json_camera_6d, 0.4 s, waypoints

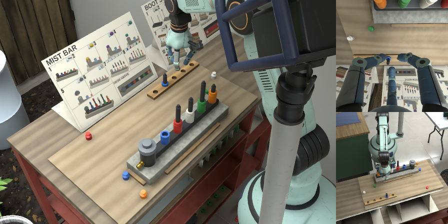R 41 -179 1373, 2 69 72, -95 23 -20, 32, tips 0 -24 147, 21 12 146, -21 12 147. Base. Camera 1082, 0 -68 -73
{"arm": {"position": [0.041, -0.179, 1.373], "rotation": [0.304, 0.682, -0.665, -0.953, 0.233, -0.196], "gripper": 0.032, "thumb": [0.000, -0.024, 0.147], "index": [0.021, 0.012, 0.146], "middle": [-0.021, 0.012, 0.147]}, "base": [0.000, 0.000, 0.000]}

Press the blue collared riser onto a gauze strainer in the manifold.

{"arm": {"position": [-0.011, -0.174, 1.492], "rotation": [0.305, 0.690, -0.657, -0.952, 0.229, -0.202], "gripper": 0.032, "thumb": [0.000, -0.024, 0.147], "index": [0.020, 0.012, 0.146], "middle": [-0.021, 0.012, 0.147]}, "base": [0.000, 0.000, 0.000]}
